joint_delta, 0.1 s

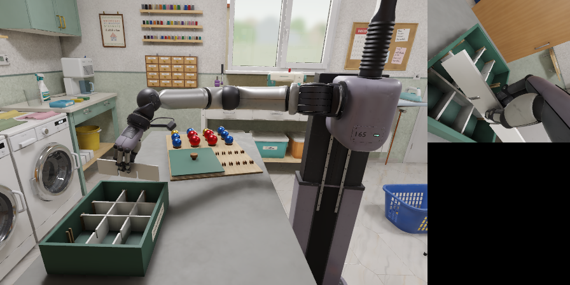R joints 102 106 84 65 -80 -56 -44, 320 -686 1023, 0 -21 -98, 99 -10 2, 1, tips 13 32 105, 20 45 105, 5 46 105, -9 35 51. Torso joints 823. Base. Camera 870 -361 1315, -93 -14 -34, -16 99 2

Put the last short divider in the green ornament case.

R500502501502499500500499t501505498i499497499m500498499r500500500 B553508501
